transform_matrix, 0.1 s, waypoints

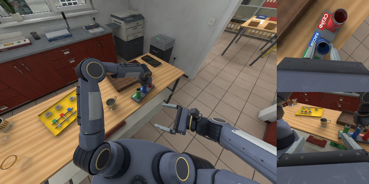R 270 -76 242, 31 88 -36, 95 -29 12, 110. L 596 37 109, 34 -5 -94, -12 -99 0, 38. Base. Camera 48 11 686, 62 9 -78, 15 -99 0
right matrix: 0.000 0.950 0.312 0.270 0.380 -0.289 0.879 -0.076 0.925 0.119 -0.361 0.242; gripper: 0.110
left matrix: 0.932 -0.125 0.341 0.596 -0.115 -0.992 -0.047 0.037 0.345 0.005 -0.939 0.109; gripper: 0.038
base: 0.000 0.000 0.000

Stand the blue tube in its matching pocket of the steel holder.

right matrix: -0.001 0.950 0.313 0.270 0.380 -0.289 0.879 -0.075 0.925 0.120 -0.361 0.242
left matrix: 0.933 -0.109 0.344 0.595 -0.101 -0.994 -0.041 0.038 0.347 0.003 -0.938 0.106; gripper: 0.062
base: 0.000 0.000 -0.001
